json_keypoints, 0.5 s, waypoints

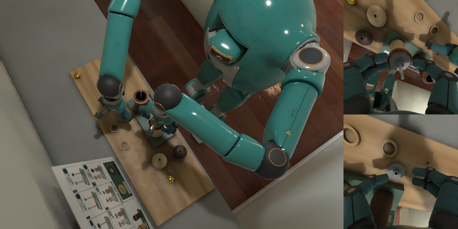R 559 -35 50, 0 0 -100, 34 -94 0, 45, tips 0 -33 130, 12 30 131, -12 30 130. L 475 100 153, 6 -8 -99, 49 -86 10, 48, tips 0 33 131, 12 -32 132, -12 -32 133. Base. Camera 647 326 1010, -25 -24 -94, -84 54 9
{"right": {"points": [558.9, -34.5, 170.3, 547.4, -4.2, 50.2, 569.7, -65.5, 50.3], "thumb": [0.0, -32.6, 129.6], "index": [11.5, 29.7, 130.5], "middle": [-11.5, 29.7, 130.5]}, "left": {"points": [467.9, 110.5, 271.9, 491.2, 71.1, 156.0, 457.9, 129.6, 149.1], "thumb": [0.0, 32.6, 131.4], "index": [11.5, -32.0, 132.3], "middle": [-11.5, -32.4, 132.7]}, "base": [0.0, 0.0, 0.000]}

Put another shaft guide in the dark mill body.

{"right": {"points": [547.7, -25.7, 166.6, 536.6, 4.4, 46.7, 558.3, -55.7, 46.6], "thumb": [0.0, -32.9, 129.6], "index": [11.5, 29.3, 130.4], "middle": [-11.5, 29.3, 130.4]}, "left": {"points": [500.7, 153.4, 280.3, 525.6, 110.9, 164.3, 488.0, 177.2, 157.2], "thumb": [0.0, 36.6, 135.6], "index": [11.5, -36.9, 137.2], "middle": [-11.5, -36.5, 137.6]}, "base": [-0.2, -0.4, 0.000]}
